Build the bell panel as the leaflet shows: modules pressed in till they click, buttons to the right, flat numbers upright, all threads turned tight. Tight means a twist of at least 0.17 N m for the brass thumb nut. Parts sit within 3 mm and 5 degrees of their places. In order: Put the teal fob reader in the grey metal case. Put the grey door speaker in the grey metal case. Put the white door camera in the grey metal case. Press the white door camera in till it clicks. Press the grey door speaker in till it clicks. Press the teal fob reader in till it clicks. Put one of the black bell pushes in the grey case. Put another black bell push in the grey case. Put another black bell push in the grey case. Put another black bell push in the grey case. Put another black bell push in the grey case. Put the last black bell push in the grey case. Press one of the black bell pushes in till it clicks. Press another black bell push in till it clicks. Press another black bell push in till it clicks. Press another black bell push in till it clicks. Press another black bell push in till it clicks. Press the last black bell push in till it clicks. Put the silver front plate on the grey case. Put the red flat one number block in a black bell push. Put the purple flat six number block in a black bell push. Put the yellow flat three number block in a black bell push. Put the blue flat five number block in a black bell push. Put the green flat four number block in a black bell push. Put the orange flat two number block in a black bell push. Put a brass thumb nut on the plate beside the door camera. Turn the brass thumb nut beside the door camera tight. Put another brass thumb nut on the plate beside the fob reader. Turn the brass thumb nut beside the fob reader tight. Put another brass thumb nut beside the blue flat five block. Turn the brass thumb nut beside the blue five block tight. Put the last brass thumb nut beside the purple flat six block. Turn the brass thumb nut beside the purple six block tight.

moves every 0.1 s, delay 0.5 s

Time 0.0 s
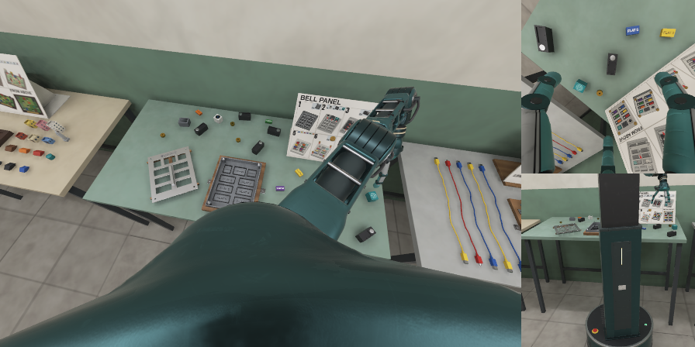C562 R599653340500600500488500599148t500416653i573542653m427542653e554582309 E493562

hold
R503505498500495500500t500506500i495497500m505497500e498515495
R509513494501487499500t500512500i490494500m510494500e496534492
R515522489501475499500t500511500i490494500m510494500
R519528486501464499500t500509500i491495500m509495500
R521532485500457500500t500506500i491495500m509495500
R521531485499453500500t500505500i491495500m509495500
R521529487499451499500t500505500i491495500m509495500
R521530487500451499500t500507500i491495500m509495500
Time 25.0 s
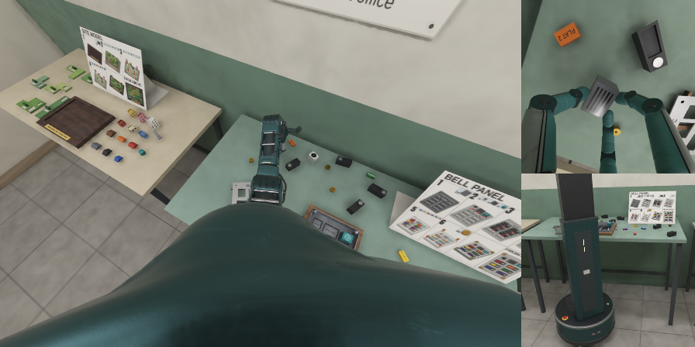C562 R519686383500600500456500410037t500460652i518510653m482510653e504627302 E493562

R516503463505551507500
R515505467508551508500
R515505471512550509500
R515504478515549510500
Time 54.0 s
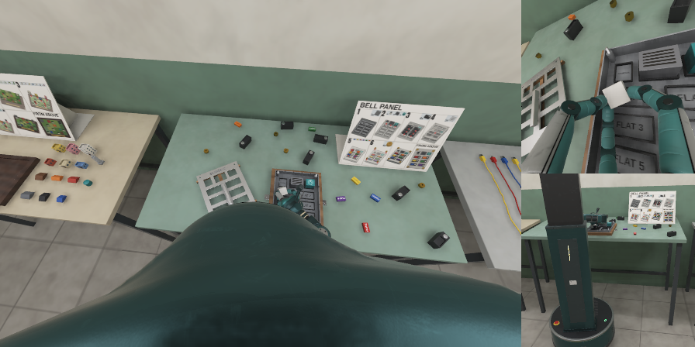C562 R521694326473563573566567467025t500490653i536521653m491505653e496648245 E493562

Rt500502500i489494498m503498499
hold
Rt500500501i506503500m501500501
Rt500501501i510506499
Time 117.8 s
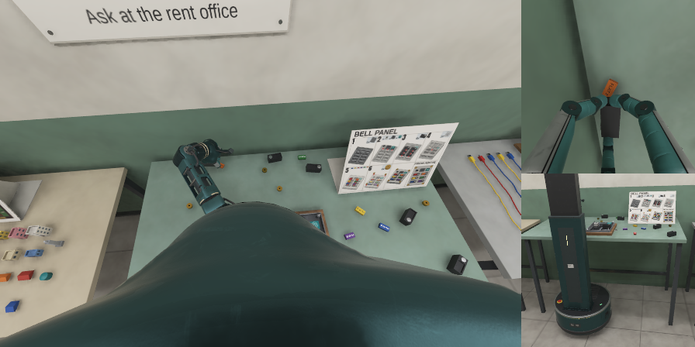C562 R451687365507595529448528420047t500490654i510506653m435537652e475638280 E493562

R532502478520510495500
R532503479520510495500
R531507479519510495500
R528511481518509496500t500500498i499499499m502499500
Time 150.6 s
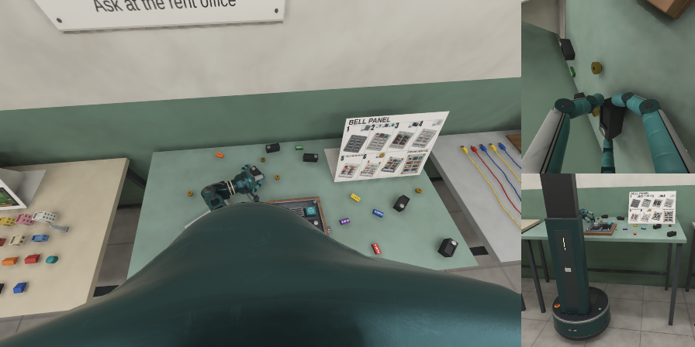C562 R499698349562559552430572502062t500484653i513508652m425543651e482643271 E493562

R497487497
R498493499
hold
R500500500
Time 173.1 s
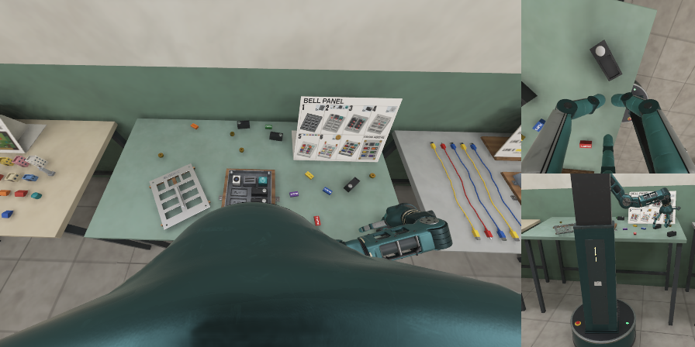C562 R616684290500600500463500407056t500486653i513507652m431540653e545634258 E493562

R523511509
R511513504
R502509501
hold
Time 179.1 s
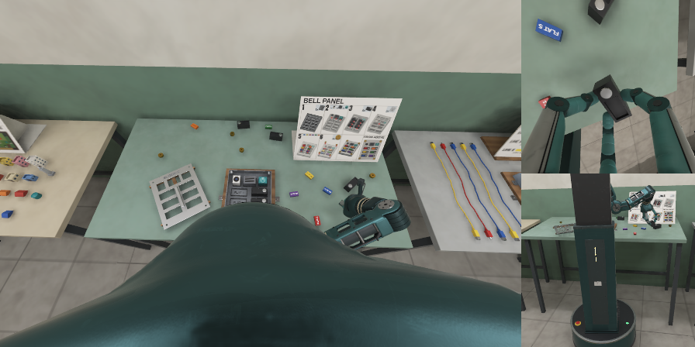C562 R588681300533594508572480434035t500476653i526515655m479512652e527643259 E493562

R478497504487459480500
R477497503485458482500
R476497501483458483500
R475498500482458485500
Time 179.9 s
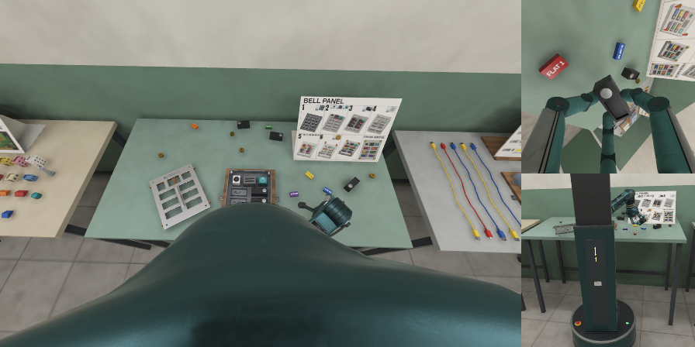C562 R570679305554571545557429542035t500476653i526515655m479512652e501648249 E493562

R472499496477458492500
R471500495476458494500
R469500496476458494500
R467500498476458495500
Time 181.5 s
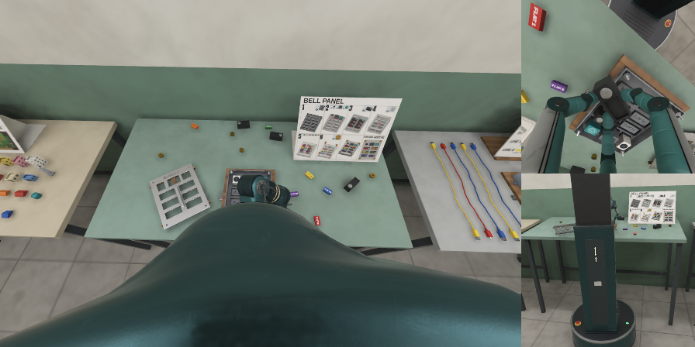C562 R510678308500600504401501487035t500476653i526515655m479512652e499648243 E493562

hold
hold
hold
hold
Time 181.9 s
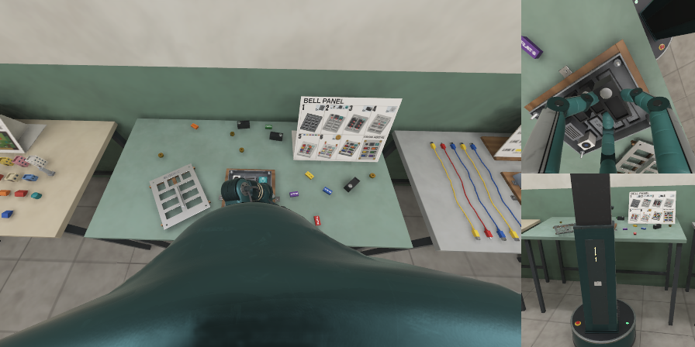C562 R499682309500600499411500454035t500476653i526515655m479512652e500648242 E493562

hold
R500506501499500500500
R499512503498500500500
R499518502498500500500
R499520501
R500517500
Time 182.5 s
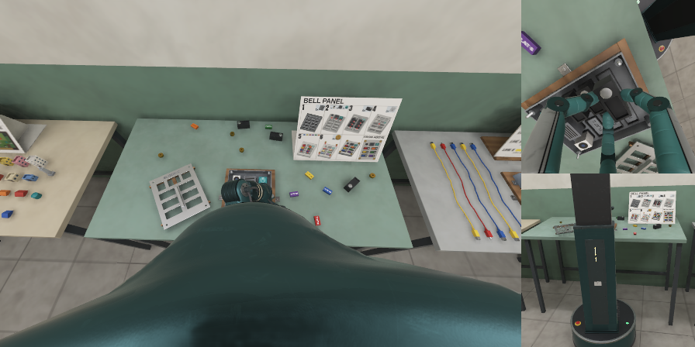C562 R498683309500600500412500453035t500476653i526515655m479512652e500648242 E493562

R500511500
R500507500
R500506500
hold
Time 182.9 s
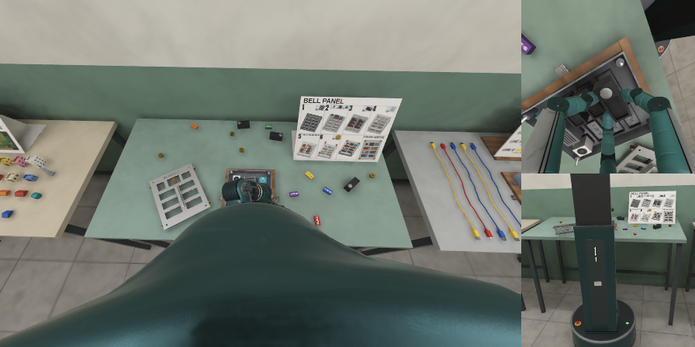C562 R498687310500600498412499453035t500476653i526515655m479512652e500648242 E493562

hold
hold
hold
R500500500
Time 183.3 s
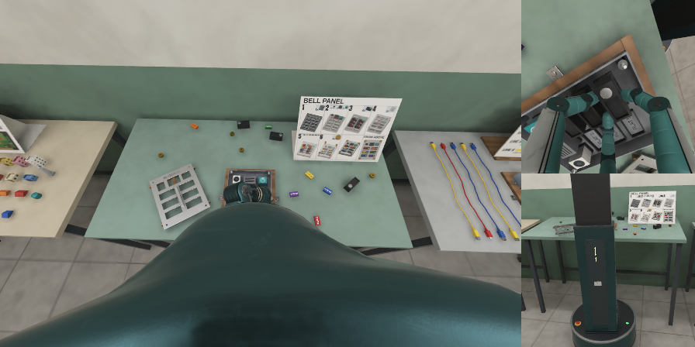C562 R498693310500600497412498453035t500476653i526515655m479512652e500648241 E493562

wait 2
Rt500497500i511506500m498501500
Rt500495500i513508500m497502501
Rt500494500i513508500m495503501
Rt500498500i506503500
Rt500502500i498499500
Rt500503500i495497500m498501500
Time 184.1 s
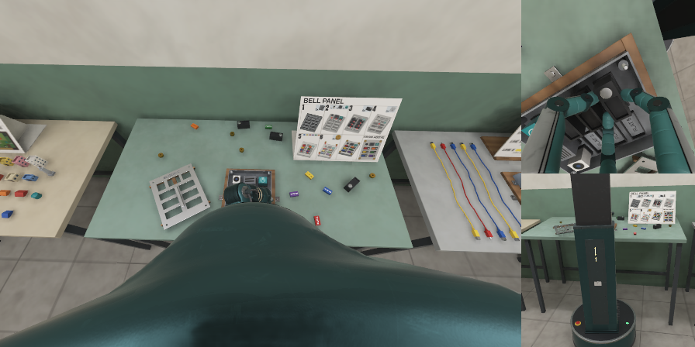C562 R498694310500600497412499453035t500476653i526515655m479512652e500648241 E493562

Ri495497500m501500500
Rm502499500
Rt500501500i498499500m504498500
Rm505497499
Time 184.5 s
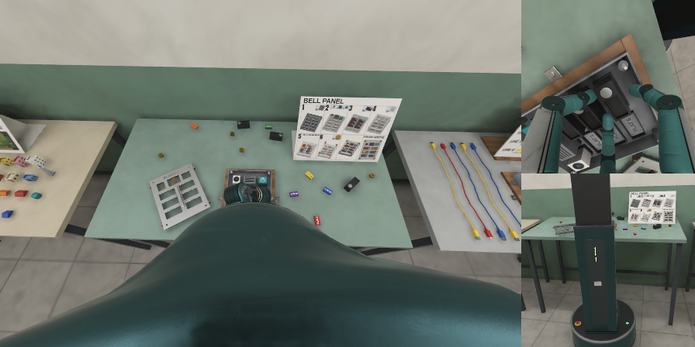C562 R498694310500600497412499453051t500471652i539522655m476514653e500648241 E493562

Rm505497499
Rm503498499
Rm501499499
Rm498501499
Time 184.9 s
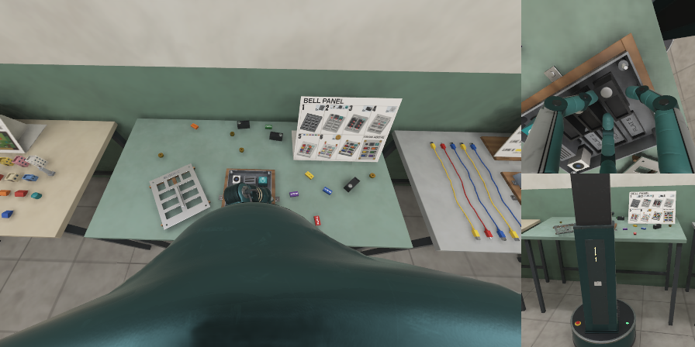C562 R498694310500600498412498453045t500474653i534519655m477513653e500648241 E493562

Rm496502500
R500498500m495503501
R500493501m494503501
R500486501m495503502
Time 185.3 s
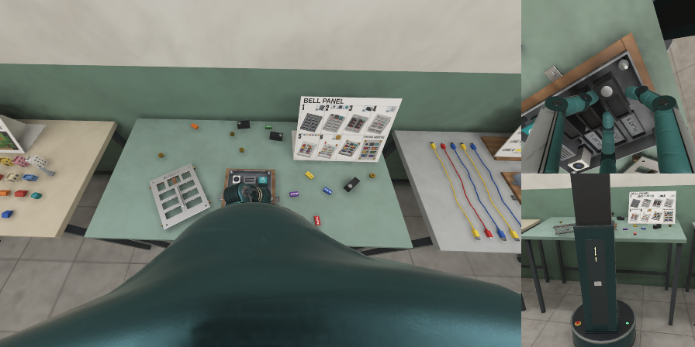C562 R498694310500600498412499453041t500474653i533519655m480511652e500648241 E493562

R506479502500501500500m499500501
R517474505500502500500i501501499m503498500
R531475508500503499500
R544482512500504498500i502501498m503498499
R553490514500505497500
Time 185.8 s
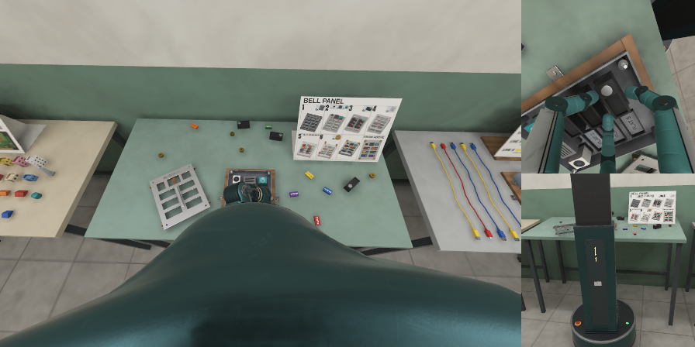C562 R498692310500600497412499453045t500474653i533519655m475514653e500648241 E493562

R556495515500505498500
R557498515500505499500
R557500516500505499500
R557501516500505499500
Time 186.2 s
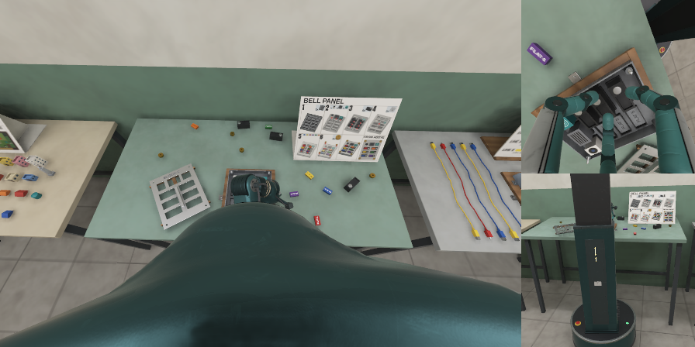C562 R507682313500600498410499456044t500474653i534519654m477514653e499648244 E493562

R558501516500505500500
R559501516501504501500
R559501516501504501500
R559501515501504500500
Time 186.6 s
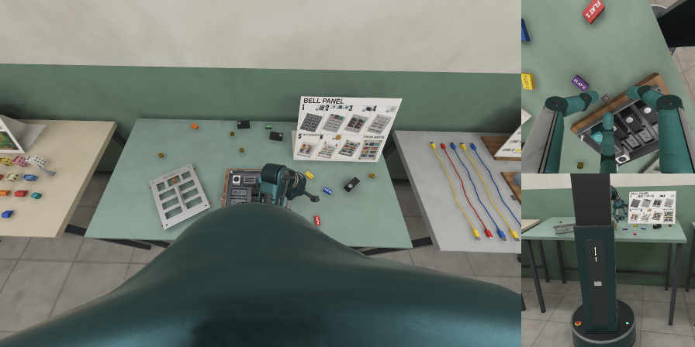C562 R530680319501600497407500463045t500474653i535520653m478513652e500648253 E493562

R558501516500505500500
R557501516500505500500
R557501516500504500500
R557503515501504500500
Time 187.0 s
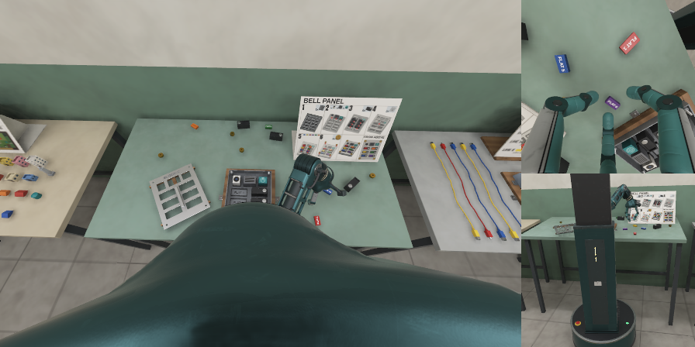C562 R554680325499600497405499469045t500474653i535520653m478513652e507646265 E493562

R556504515502504499500
R552507514502504497500
R544512512503503497500
R532516509502502497500
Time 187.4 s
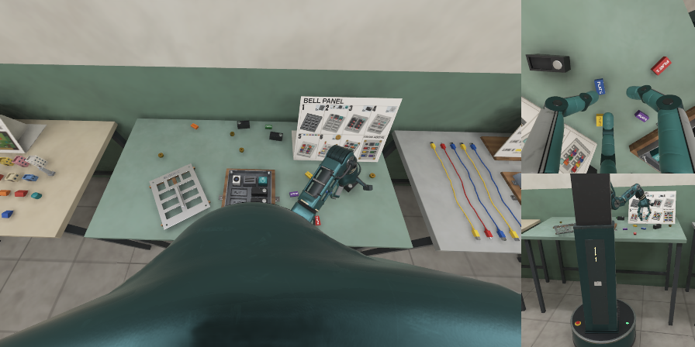C562 R578681331498600497403497475045t500474653i535520653m478513652e521640277 E493562

R518518506501501499500
R506515504
hold
hold
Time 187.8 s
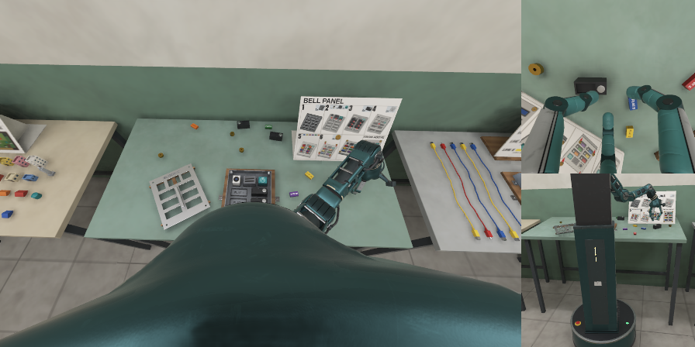C562 R601683337499600499402499481045t500474653i535520653m478513652e536629286 E493562

hold
hold
hold
Rt500502500i494496500m491505500
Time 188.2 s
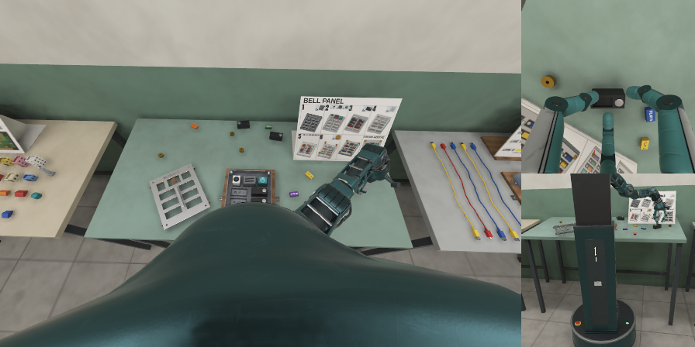C562 R608689338500600500402499482045t500474653i535520653m478513652e544621290 E493562

Ri488493500m488507500
Ri488493500m487507500
Ri491495500
Ri495497500
hold
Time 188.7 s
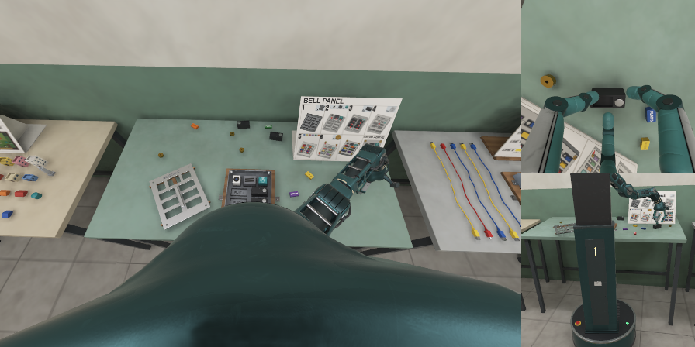C562 R608689339500600500402500482045t500474653i535520653m478513652e543621290 E493562

hold
hold
R500500500
hold
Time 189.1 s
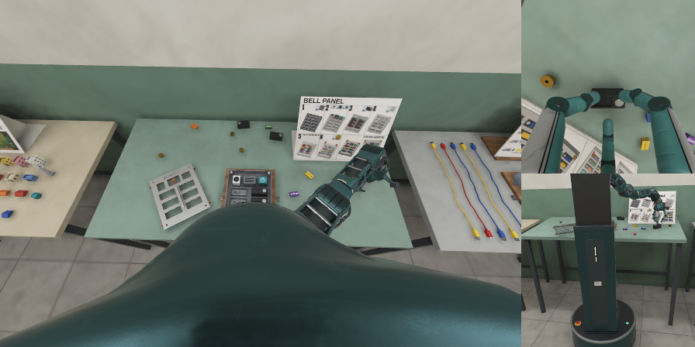C562 R608689339500600500402500482044t500476653i523513653m465520653e543621290 E493562

hold
R501507500
R501513500
R500517500
R500516501
R499513502
R498508502
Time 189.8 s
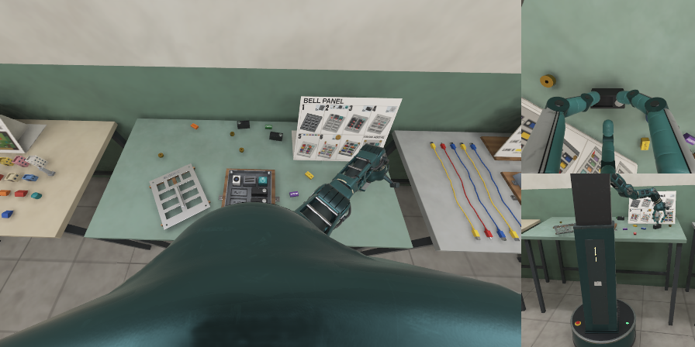C562 R608690339500600500402500482043t500476653i521512653m463521653e543621290 E493562

R498504501
hold
hold
hold
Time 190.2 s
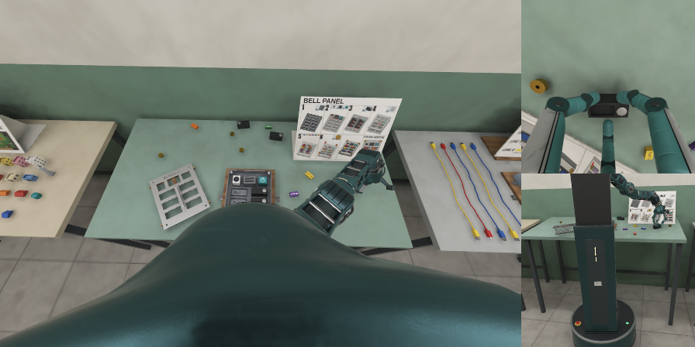C562 R608696339500600500402500482043t500476653i521512653m463521653e545618292 E493562

hold
Rm512493501
hold
Rm512493500
Rm510494499
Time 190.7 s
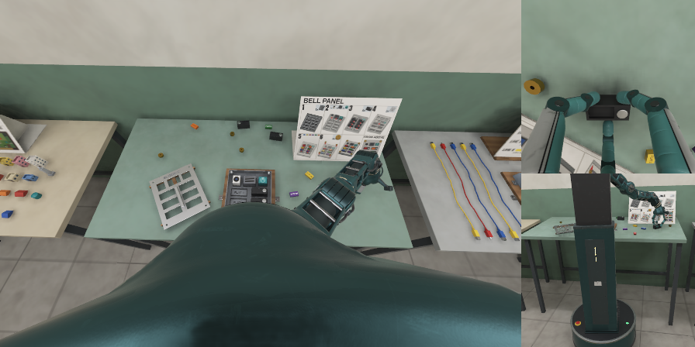C562 R607698339500600500402500482043t500476653i521512653m463521653e546617293 E493562

Rm515491497
Ri499499499
Rt500501499i498499498
Rt500502499
Rt500503499i497498498
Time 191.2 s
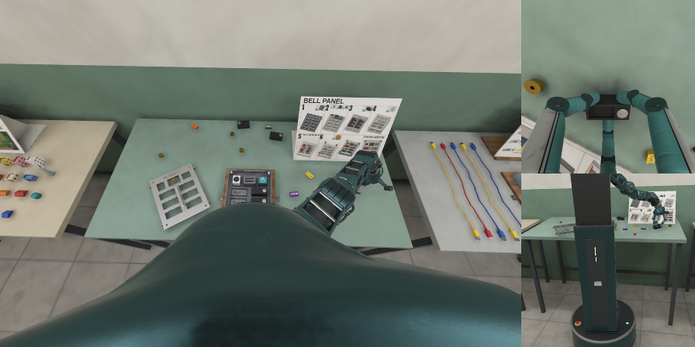C562 R607698339500600500402500482037t500476653i521512653m472516654e546617293 E493562

Rt500504499i496498498
hold
hold
R501490500499501500500
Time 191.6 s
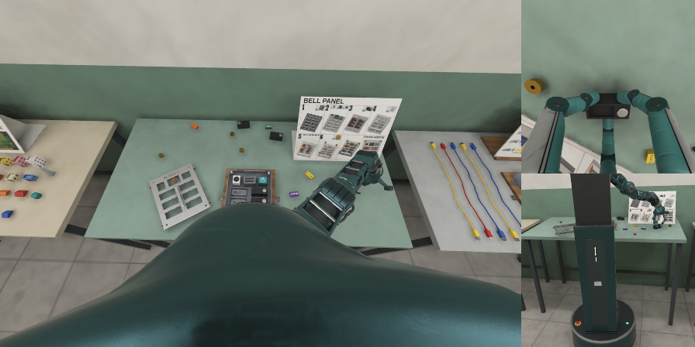C562 R607698339500600500402500482036t500476652i521512652m474515655e546617293 E493562

R501477501499502501500
R498463501500504500500
R491456499500507499500
R474462497501516500500
R458472495501525502500
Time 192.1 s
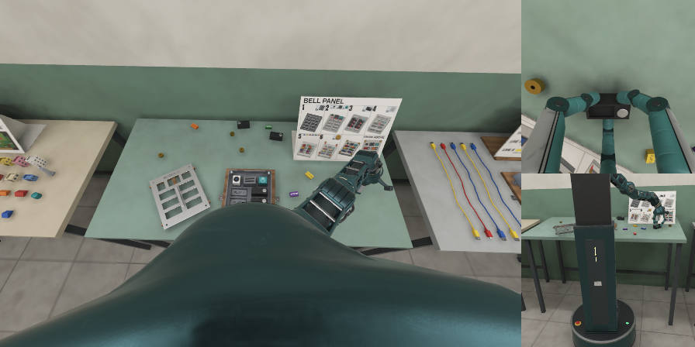C562 R607698339500600500402500482035t500477652i521512652m474515655e546617293 E493562

R446484493502531502500
R443491492503533502500
R443500491506534501500
R445505491509536501500
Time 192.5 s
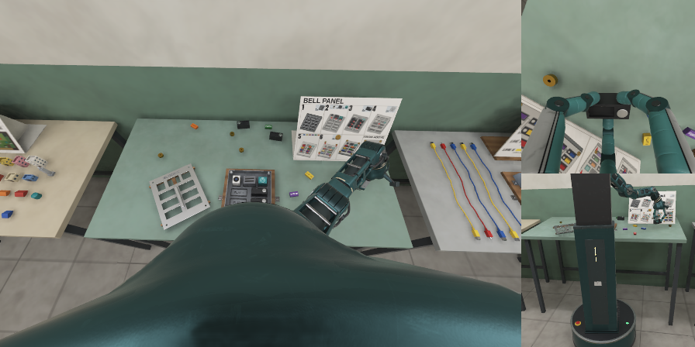C562 R606685339500600500401500487035t500476652i521512652m474515655e542622290 E493562

R448510494513536501500
R453512499518536502500
R460511506523535502500
R466508512526533503500
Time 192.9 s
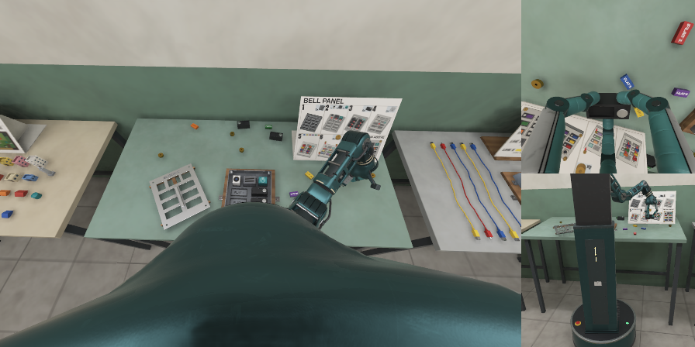C562 R587676337500600504404498527035t500476652i521512652m474515655e530631288 E493562

R470504515527533506500
R472501515527533509500
R474498514525534512500
R474497512523534515500
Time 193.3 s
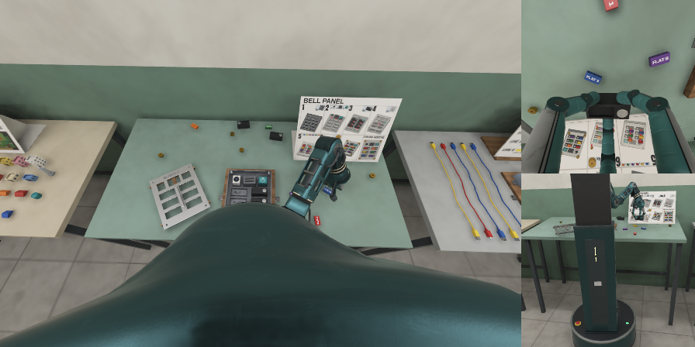C562 R565679335505597523429488569035t500476652i521512652m474515655e518639280 E493562

R474497508519535518500
R473497505516535521500
R472497502513535523500
R471498500510534524500
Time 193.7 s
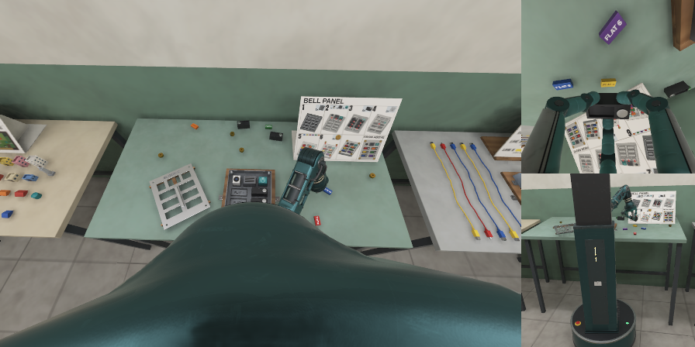C562 R552681342517583552469454583035t500476652i521512652m474515655e510645269 E493562

R470498497506534526500
R467498495502533527500
R465498493497532527500
R462499491493530527500
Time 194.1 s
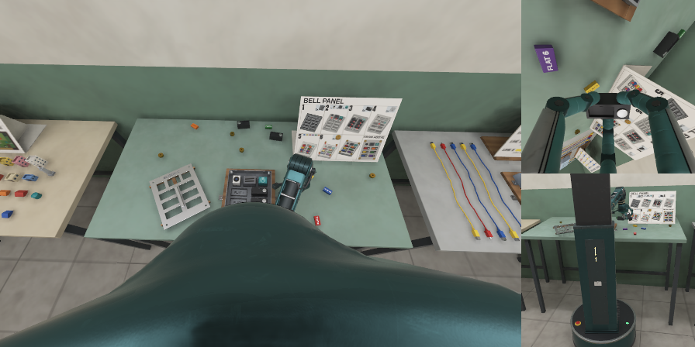C562 R542679346529572563523431569035t500476652i521512652m474515655e505646264 E493562

R460499488489529526500
R458500486486527524500
R456498486483525521500
R453497487481523519500
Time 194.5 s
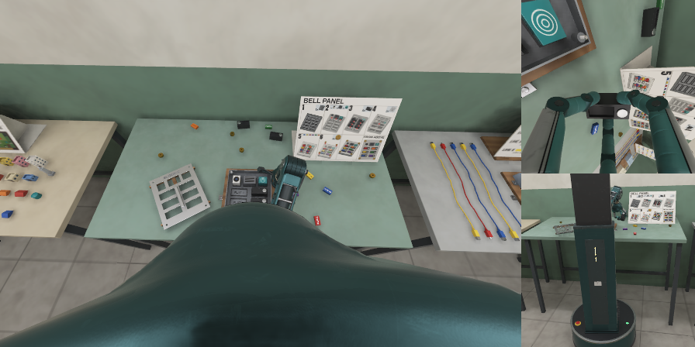C562 R529679345531577555573443538035t500476652i521512652m474515655e503647261 E493562

R449496492483523515500
R447498497486524511500
R449502499491524508500
R455507499495523505500
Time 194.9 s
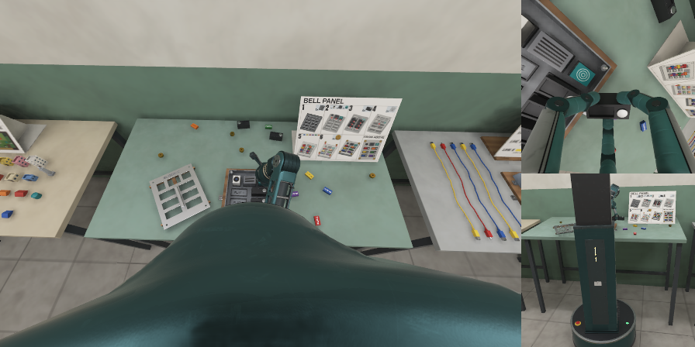C562 R512679339519593532597478507035t500476652i521512652m474515655e503647263 E493562

R469512498498521502500
R484514499500517500500
R495510500501510500500
R499504501501504500500
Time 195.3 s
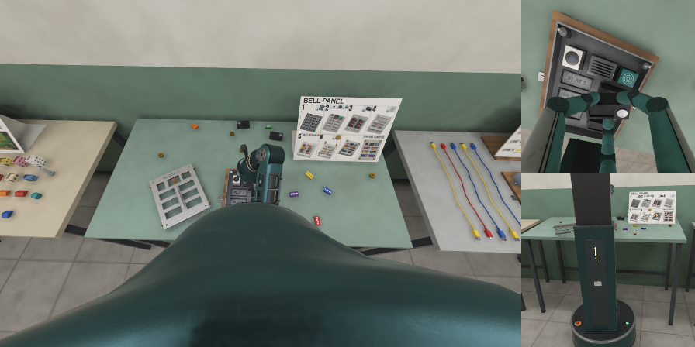C562 R490678335503600505597498476035t500476652i521512652m474515655e500646267 E493562

hold
hold
hold
hold
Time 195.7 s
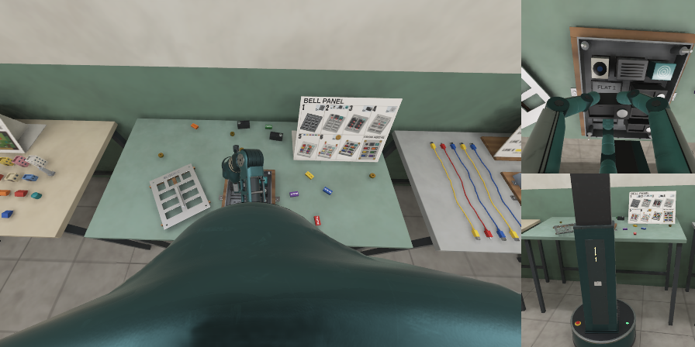C562 R477682334500600499586500449035t500476652i521512652m474515655e497647264 E493562

hold
R500506501496499501500
R500513502492498502500
R500519502
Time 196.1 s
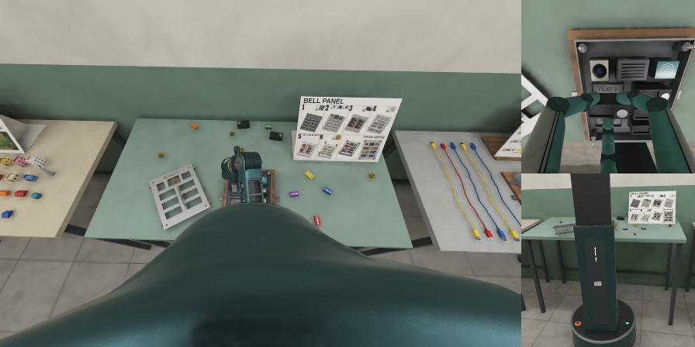C562 R476683334500600500584500446035t500476652i521512652m474515655e497647263 E493562

R500520501498499501500
R500517499
R500511499500500500500
R500508500
R500506500
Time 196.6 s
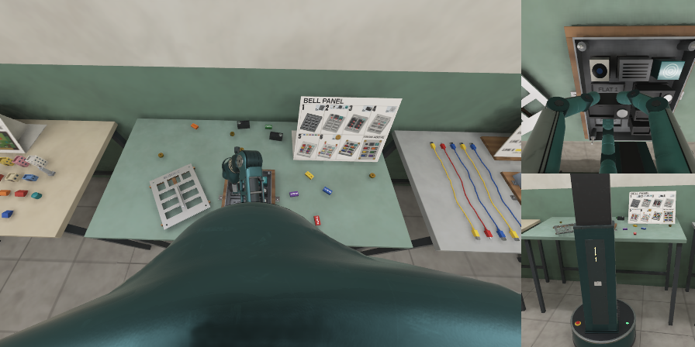C562 R476685335499600495585498447035t500476652i521512652m474515655e497646266 E493562

hold
R500501500
hold
hold
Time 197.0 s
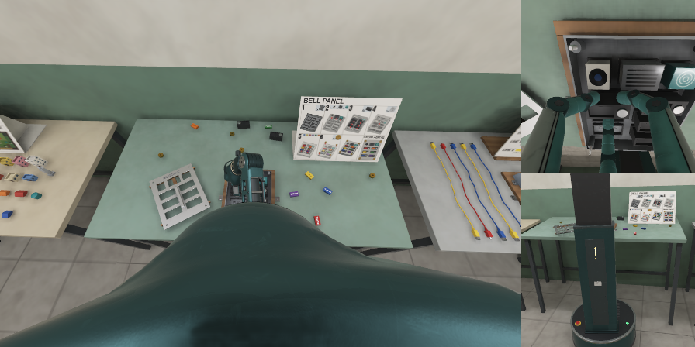C562 R476692335498600492585498448035t500476652i521512652m474515655e497646265 E493562

hold
Rt500496500i503502502m489506500
Rt500495500i504503503m487508500
Rt500494500i506503503m487508499
